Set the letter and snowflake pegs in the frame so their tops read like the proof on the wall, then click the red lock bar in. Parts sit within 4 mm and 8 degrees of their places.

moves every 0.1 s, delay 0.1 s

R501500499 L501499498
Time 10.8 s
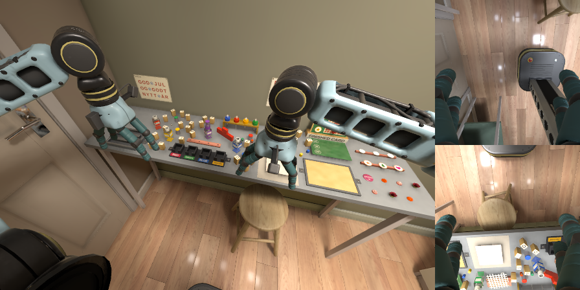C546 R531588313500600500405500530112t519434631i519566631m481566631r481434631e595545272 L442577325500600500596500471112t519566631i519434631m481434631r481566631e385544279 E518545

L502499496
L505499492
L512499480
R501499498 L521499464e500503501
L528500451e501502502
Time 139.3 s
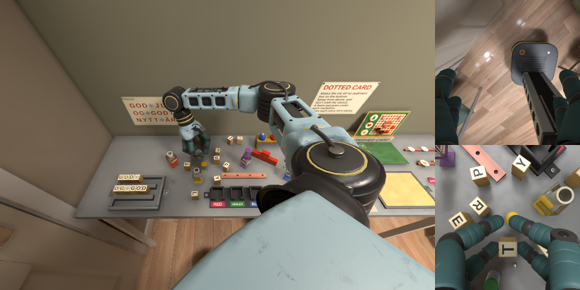C551 R482628346532590472435500424005t519489629i519509628m481518630r481483631e537567342 L415575223500600500569500572112t519566631i519434631m481434631r481566631e402540150 E454550

R444481448501468502500e439479493
R443494448501468502500e435486486
R444505449500468502500e434495479
R447518452500469502500e437505473
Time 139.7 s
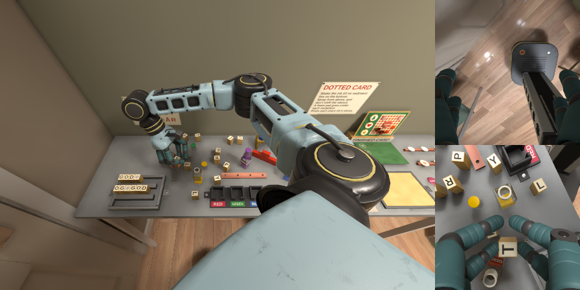C551 R465620331538591486464500407005t519489629i519509628m481518630r481483631e520561340 L415575223500600500569500572112t519566631i519434631m481434631r481566631e402540150 E454550

R451528456500472502500e444511469
R464529467500479502500
R476524478500486502500
R489514489
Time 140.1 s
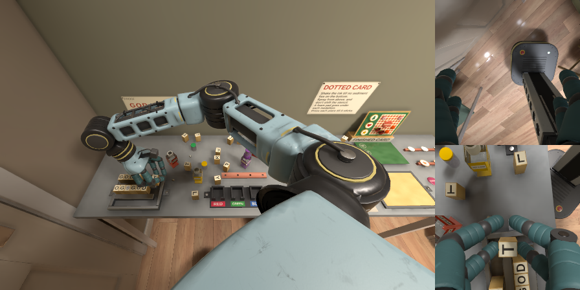C551 R449626317540592498495500400004t519489629i519509628m481518630r481483631e502563332 L415575223500600500569500572112t519566631i519434631m481434631r481566631e403540150 E454550

hold
hold
R501501500
hold
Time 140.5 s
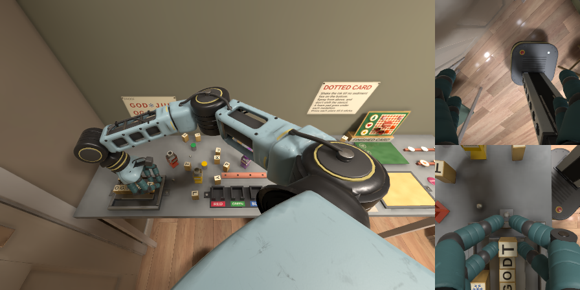C551 R446630314539592500501500400004t519489629i519509628m481518630r481483631e498564329 L415575223500600500569500572112t519566631i519434631m481434631r481566631e402540150 E454550

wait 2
R502500501
R502501501
R502505501500499501500
R501509501
R501513501
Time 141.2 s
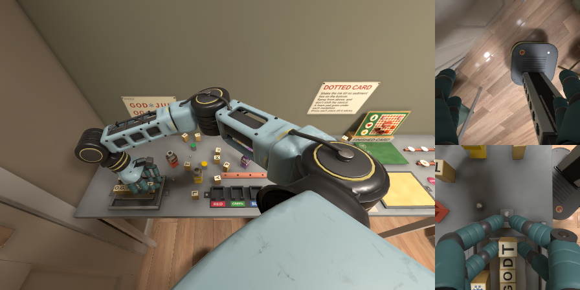C551 R446631314539592500501500400004t519489629i519509628m481518630r481483631e498565329 L415575223500600500569500572112t519566631i519434631m481434631r481566631e402540150 E454550

R500514500
R499512500
R497508500
R496504500
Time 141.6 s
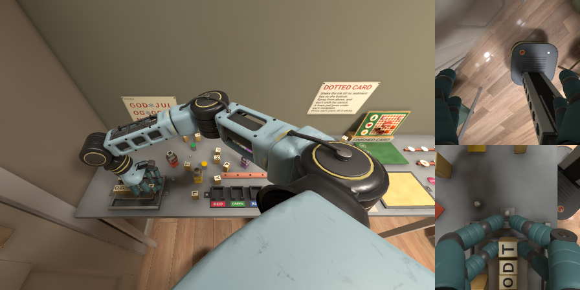C551 R446635314539592501502500400004t519489629i519509628m481518630r481483631e498567328 L415575223500600500569500572112t519566631i519434631m481434631r481566631e402540150 E454550

hold
R498500500
R500500500500500500500
hold
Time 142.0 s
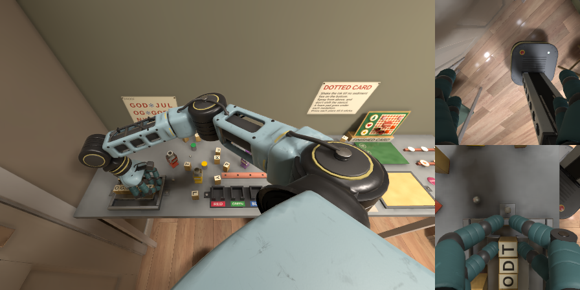C551 R444636314538592501502500400004t519489629i519509628m481518630r481483631e497567327 L415575223500600500569500572112t519566631i519434631m481434631r481566631e403540150 E454550

hold
hold
R501499500
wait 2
R502499501
hold
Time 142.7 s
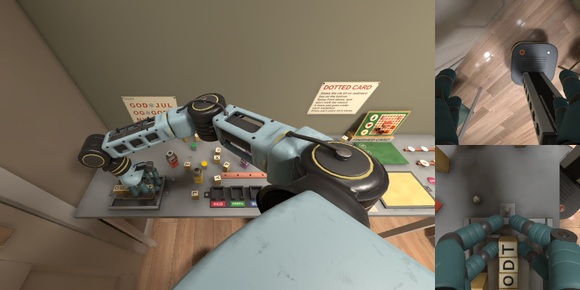C551 R444636314539592501502500400004t519489629i519509628m481518630r481483631e496567327 L415575223500600500569500572112t519566631i519434631m481434631r481566631e402540150 E454550

hold
R501499500
hold
hold
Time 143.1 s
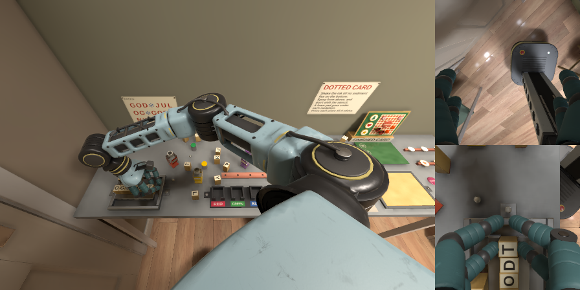C551 R444636315539592501502500400004t519489629i519509628m481518630r481483631e497567327 L415575223500600500569500572112t519566631i519434631m481434631r481566631e403540150 E454550

Rt500499500i500501500m500492498r500508497
Rt500494501i500506501m500498499r500502499
Rt500489502i500513502m500504500r500496500
Rt500489502i500513503m500505501r500494501
Ri500510502m500505501r500493500
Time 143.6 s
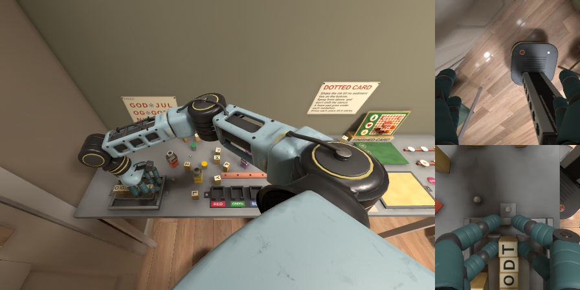C551 R444636315539592501502500400015t519483630i519514629m481520630r481482631e496567327 L415575223500600500569500572112t519566631i519434631m481434631r481566631e403540150 E454550

Rr500496500
Rr500498500
hold
R502499500
R502498500
R502496500
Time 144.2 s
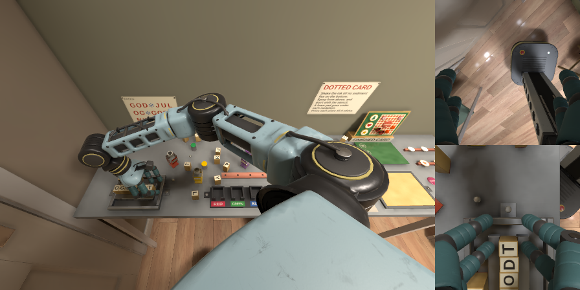C551 R444636315539592501502500400031t519476631i519524631m481524631r481476631e497567327 L415575223500600500569500572112t519566631i519434631m481434631r481566631e403540150 E454550

R501493500
R506483500500505500500
R515468501500514501500
R529454503500529502500e537482528
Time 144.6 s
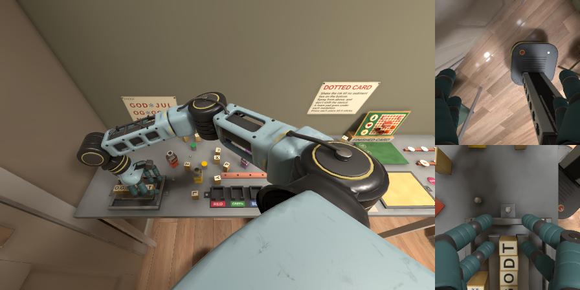C551 R444634315539592500501500400031t519476631i519524631m481524631r481476631e497567327 L415575223500600500569500572112t519566631i519434631m481434631r481566631e403540150 E454550

R545443504501545503500e557479536
R558438505501558503500e577478538
R565436506501566503500e591478533
R566435507501570503500
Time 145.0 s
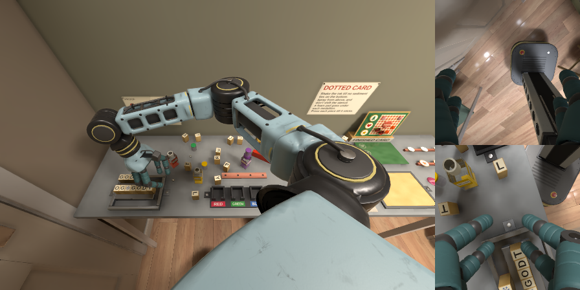C551 R455619315532594487462501407031t519476631i519524631m481524631r481476631e513561338 L415575223500600500569500572112t519566631i519434631m481434631r481566631e403540150 E454550

R566435507502571502500
R565436508502572501500
R564437508502572500500
R563445510502572499500
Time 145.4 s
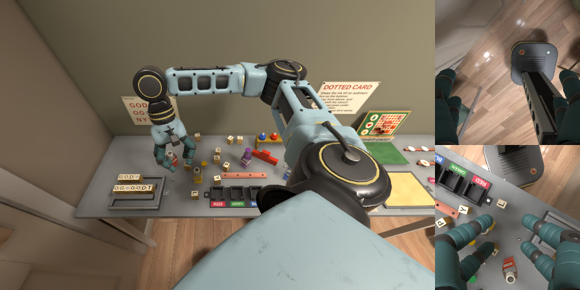C551 R474598318511595472409499459031t519476631i519524631m481524631r481476631e544554343 L415574223500600500569500572112t519566631i519434631m481434631r481566631e402540150 E454550

R562457511503572498500
R562473513503571497500
R562486515503571497500
R563494517502571497500
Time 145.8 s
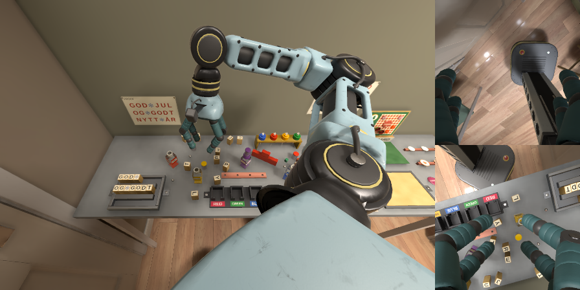C551 R493583322490596476406499535031t519476631i519524631m481524631r481476631e573549335 L414574223500600500569500572112t519566631i519434631m481434631r481566631e402540150 E454550

R564499518502572496500e564506434
R566500519501572495500e554508432
R566501520501572495500e544508432
R568504521500571495500e535505431
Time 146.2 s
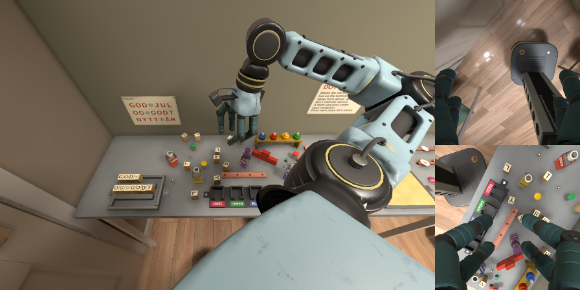C551 R512582328479597491458500591031t519476631i519524631m481524631r481476631e594550315 L414574223500600500569500572112t519566631i519434631m481434631r481566631e402539150 E454550

R570510521499571495500e528502431
R572523521498571495500e521500432
R574538521498572495500e515497433
R576552520497572495500e509494439
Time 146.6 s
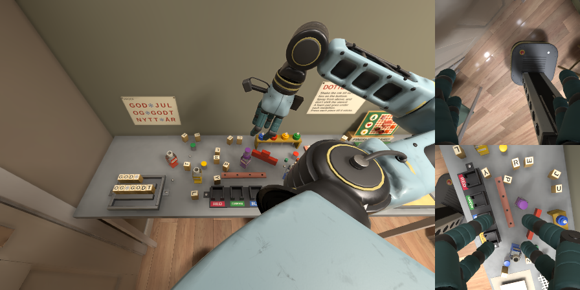C551 R534585336482598505533501594032t519476631i519524631m481524631r481476631e605552293 L414574223500600500569500572112t519566631i519434631m481434631r481566631e402539151 E454550

R578560519497572495500e504492450
R578563517496570496500e501494464
R576562515496567497500e500497476
R565554511497556498500e500501485
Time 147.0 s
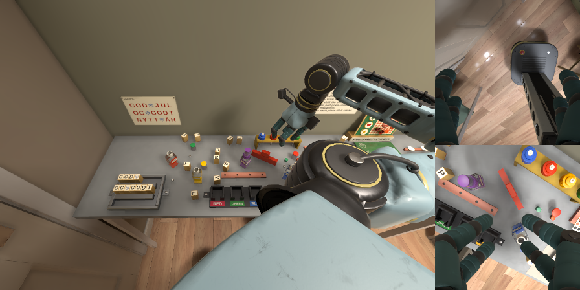C551 R557602343493599510590502543032t519476631i519524631m481524631r481476631e607551276 L414574223500600500569500572112t519566631i519434631m481434631r481566631e402539151 E454550

R547540507498541498500
R529525503499525498500
hold
hold
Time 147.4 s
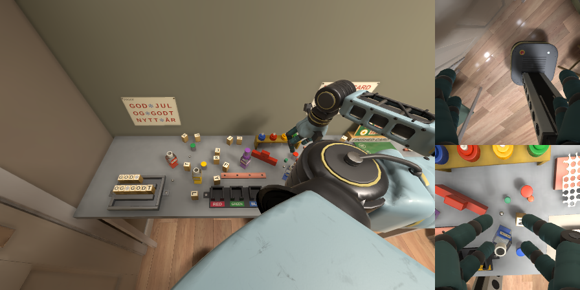C551 R574617346499600508600501493032t519476631i519524631m481524631r481476631e607551272 L414575223500600500569500572112t519566631i519434631m481434631r481566631e401540150 E454550

hold
hold
R500500500
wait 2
R499500500
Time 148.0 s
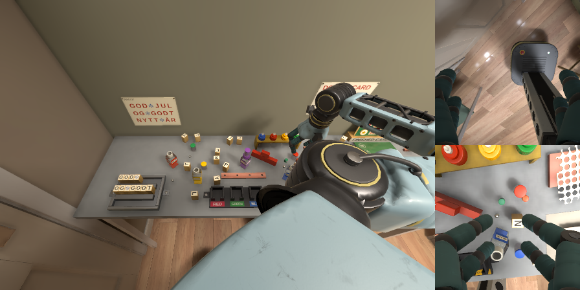C551 R576618346501600508599500489032t519476631i519524631m481524631r481476631e607551273 L414575223500600500569500572112t519566631i519434631m481434631r481566631e402540150 E454550

hold
hold
hold
B499499500
B496496498
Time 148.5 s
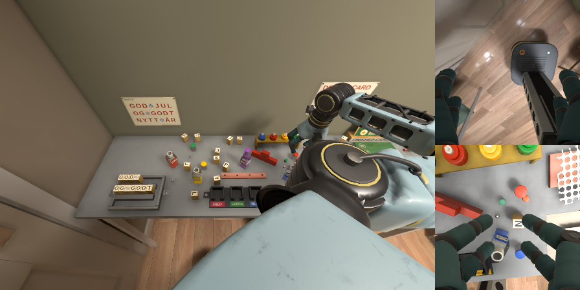C551 R576618346501600508599500489032t519476631i519524631m481524631r481476631e607551273 L414575223500600500569500572112t519566631i519434631m481434631r481566631e402540150 E454550

B492491497
B491489496
hold
hold
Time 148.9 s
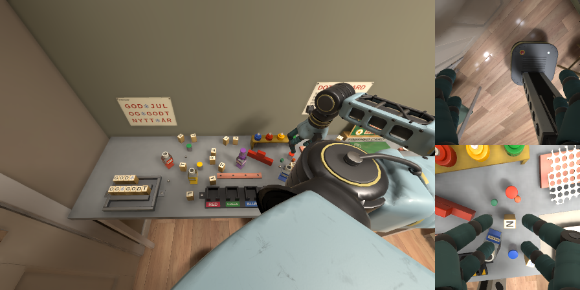C551 R575618346501600508599500489032t519476631i519524631m481524631r481476631e606551273 L414575223500600500569500572112t519566631i519434631m481434631r481566631e401540150 E455550

hold
hold
hold
hold
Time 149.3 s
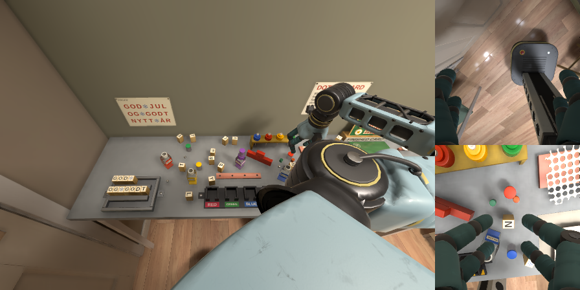C551 R576618346501600509599500489032t519476631i519524631m481524631r481476631e608551273 L414575223500600500569500572112t519566631i519434631m481434631r481566631e402540150 E455550

hold
hold
hold
R499519499503500500500
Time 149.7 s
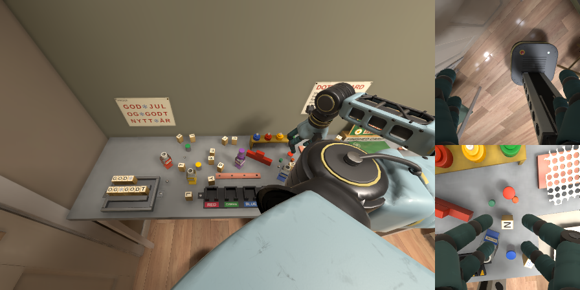C551 R575618346501600508599500489032t519476631i519524631m481524631r481476631e607551273 L414575223500600500569500572112t519566631i519434631m481434631r481566631e401540150 E454550

R499537499505500499500e500493504
R500543498507501499500e500489503
R500533498507501499500e500488502
R500519497506500499500e500491498
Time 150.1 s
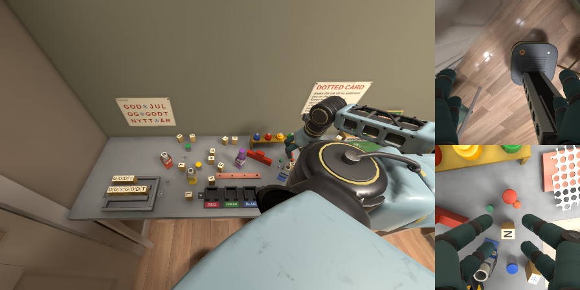C551 R575628346502599513599500488032t519476631i519524631m481524631r481476631e607550274 L414575223500600500569500572112t519566631i519434631m481434631r481566631e402540150 E454550

hold
R499502498502500500500
hold
R500500500
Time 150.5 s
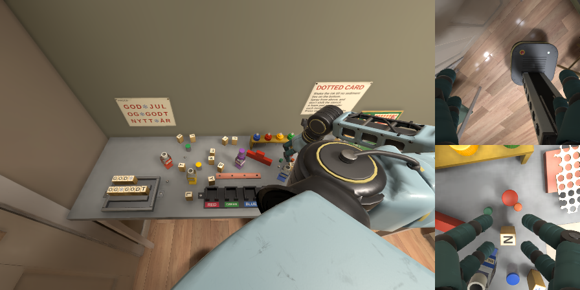C551 R575632346502598517599500488032t519476631i519524631m481524631r481476631e607548274 L414575223500600500569500572112t519566631i519434631m481434631r481566631e402540150 E454550

hold
R500501500
R500503499e500494503
R500509499e499491510
R501516499e498488517
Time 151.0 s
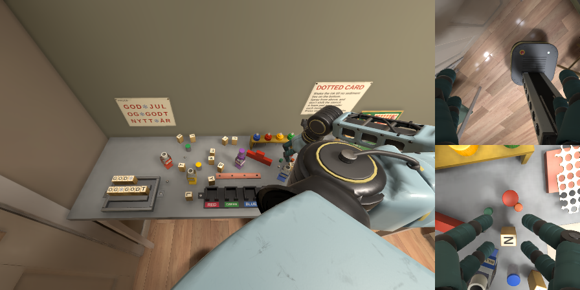C551 R575632346502598517599500488032t519476631i519524631m481524631r481476631e607548274 L414575223500600500569500572112t519566631i519434631m481434631r481566631e402540150 E454550

R500519500e499488517
R500517500e498491517
R500511500e499492511
hold
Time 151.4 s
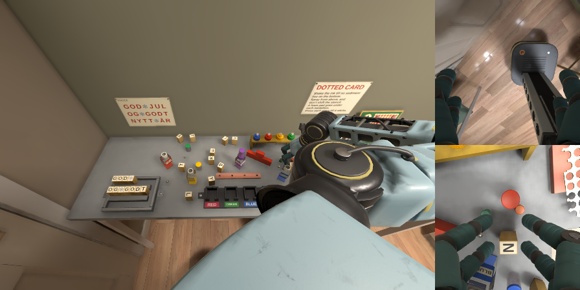C551 R575638346502598517599500488032t519476631i519524631m481524631r481476631e606544279 L414575223500600500569500572112t519566631i519434631m481434631r481566631e402540150 E454550

R500502499
hold
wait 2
Rt500505500i500495500m500494500r500505500
hold
